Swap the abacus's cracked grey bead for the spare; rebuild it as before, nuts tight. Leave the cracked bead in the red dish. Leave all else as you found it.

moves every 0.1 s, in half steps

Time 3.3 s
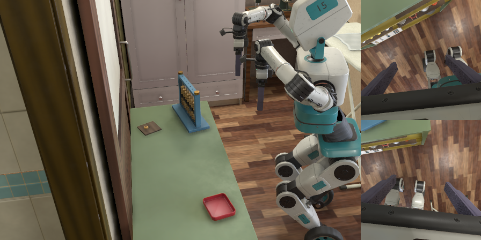C531 R565716725500600500518500598128e615662779 L579722646500600500518500598128e600667575

hold
R500496500 L500496500
R500486500e500486500 L500486500e500488500
R500474500e500472500 L500474500e500472500
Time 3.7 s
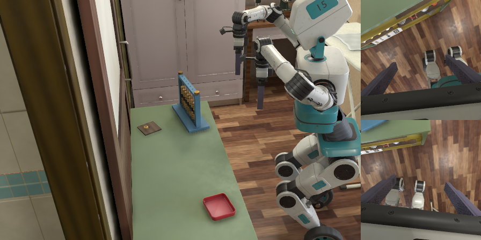C531 R565714725500600500518500598128e615660779 L579719646500600500518500598128e600666575

R500464500e500462500 L500464500e500462500
R500456500e500460498 L500456500e500458500
R500448500e500458498 L500448500e500456502
R500454500e500458498 L500454500e500458500
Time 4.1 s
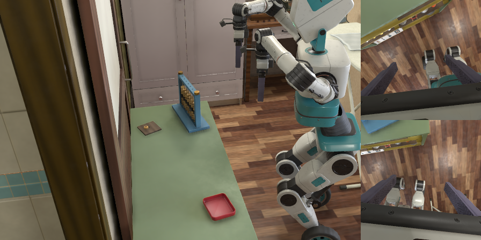C531 R565704725500600500518500598128e615651778 L579709646500600500518500598128e600657575

R500460500e500458500 L500460500e500460500
R500462500e500460500 L500462500e500460500
R500460500e500460500 L500460500e500460500
R500460500e500460500 L500460500e500460500
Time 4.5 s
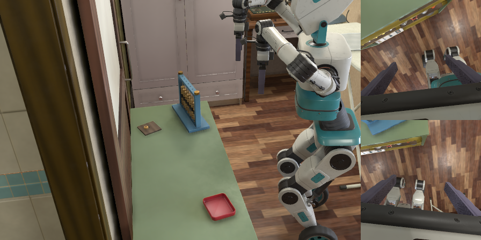C531 R565695725500600500518500598128e615642778 L579700646500600500518500598128e600648575

R500460500e500460500 L500460500e500460500
R500462500e500460500 L500462500e500460500
R500460500e500460500 L500460500e500460500
R500460500e500460500 L500460500e500460500
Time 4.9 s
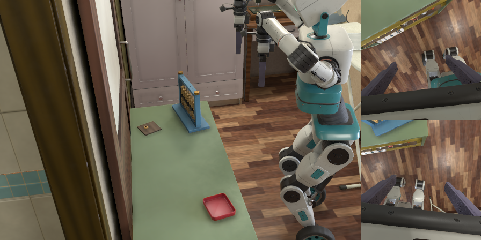C531 R565686725500600500518500598128e615633778 L579691646500600500518500598128e600639575

R500462500e500460500 L500462500e500460500
R500462500e500460500 L500462500e500460500
R500464500e500462502 L500464500e500462500
R500472500e498464504 L500472500e498464498
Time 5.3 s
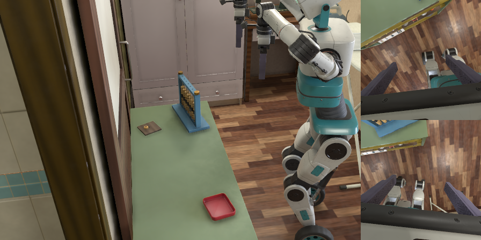C531 R565677725500600500518500598128e615624778 L579683646500600500518500598128e600630575

R500486500e498478504 L500486500e498478498
R500496500
hold
hold
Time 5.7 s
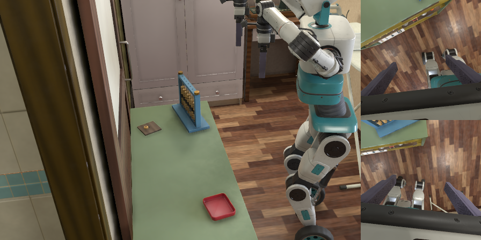C531 R565677725500600500518500598128e615622779 L579682646500600500518500598128e600627575

hold
hold
B503500500
B512500501
B524500502
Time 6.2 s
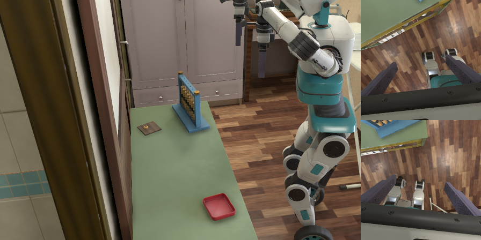C531 R563676725500600500518500598128e613622779 L578681646500600500518500598128e598627575

B536500503
B546500503
B554500504
B559500505
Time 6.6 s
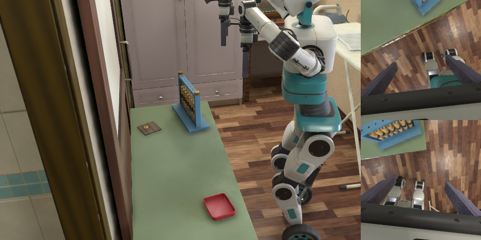C531 R543676728500600500517500599128e593622782 L559682649500600500517500599128e580627578

B562500505
B562501504
B559501504
B553500504
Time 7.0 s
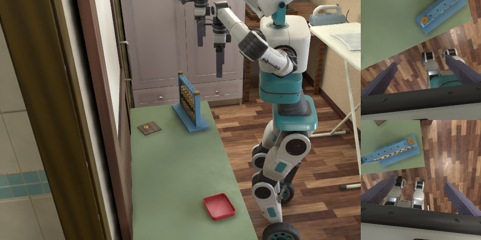C531 R515677730500600500516500599128e565622786 L532682652500600500516500599128e554627581

B545500504
B535500503
B524500502
B512500501
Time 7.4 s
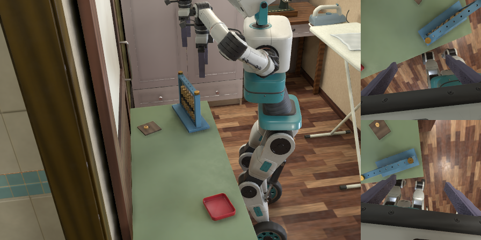C531 R498677732500600500515500599128e547622788 L516682654500600500515500599128e539627583

hold
hold
hold
hold
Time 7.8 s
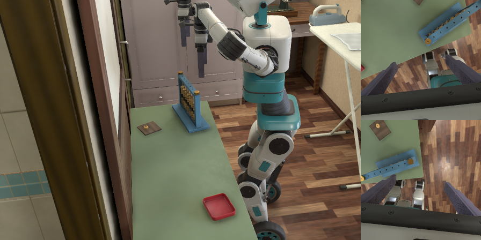C531 R498676732500600500515500599128e547622788 L516682654500600500515500599128e539627583

hold
hold
hold
E505511
E517536
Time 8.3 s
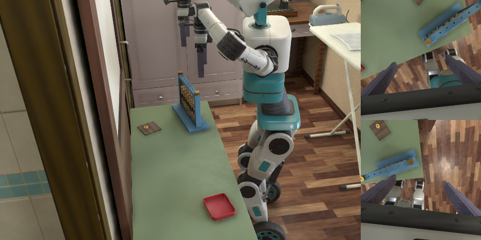C531 R498676732500600500515500599128e547622788 L515682654500600500515500599128e538627584

E531565
E540584
E539582
E527558
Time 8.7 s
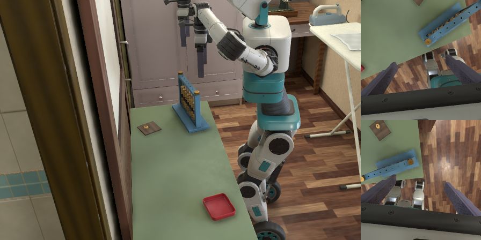C531 R498676732500600500515500599128e547622788 L515682654500600500515500599128e538627583

hold
hold
hold
hold
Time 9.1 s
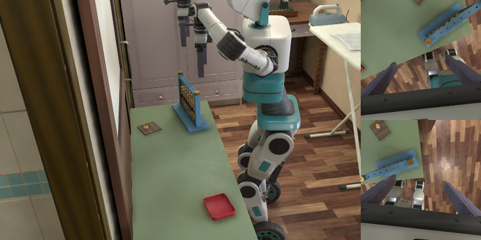C531 R498676732500600500515500599128e547622788 L515682654500600500515500599128e538627583

hold
hold
R498504498500514500460 L497508503500508500460
R498508498500534500460 L494518507500520500460
R497512495500558500460 L491534514500538500460
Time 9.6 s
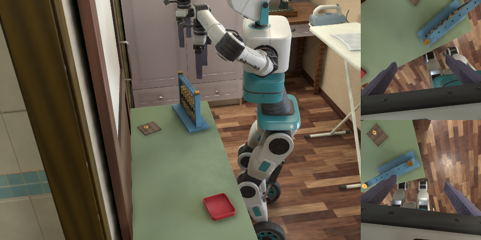C531 R498678732500600500533500595116e547621787 L515685655500600500525500597127e537628584

R495516493500578500460e507486489 L485550519500554500500
R494520492500586500460e509482486 L482564525500570500460e466522515
R494520492500588500460e509482486 L479570528500578500460e461524520
R493518494500590500460e507484485 L480566526500572500460e463526518
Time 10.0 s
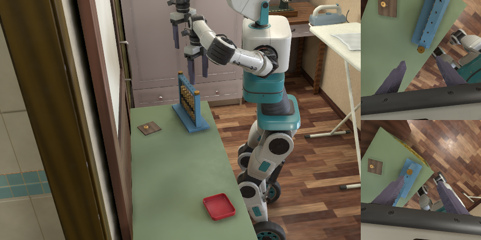C531 R496682730500600500584500554085e548618784 L510699661501600500571500570069e529633587

R493518494500592500460e508484483 L485556523502562500462
R495520493500590500469e508484483 L490538516502544502500
R495520493500590502500e508484481 L494522509500526502500
R495518493500590502500e509484479 L497510503500512500500
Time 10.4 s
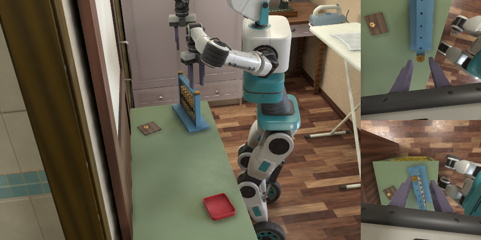C531 R495686729500600500599500487048e550614780 L509706664500600499589500546042e524637590

R495518493500590500500e508484475 L498502502
R494518492500590500500e503488478
R494518492500590500500e497496487
R494520492500590500500e494500490
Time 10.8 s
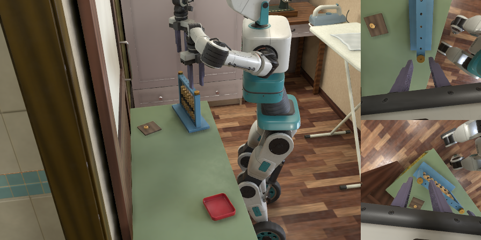C531 R494690727500600500568500427043e550612776 L508706664500600500589500546042e524637590

R494520492500590500500e494502492
R495520493500592500500e492506498
R495520493500592502500e493506496
R495520493500590500500e491508496
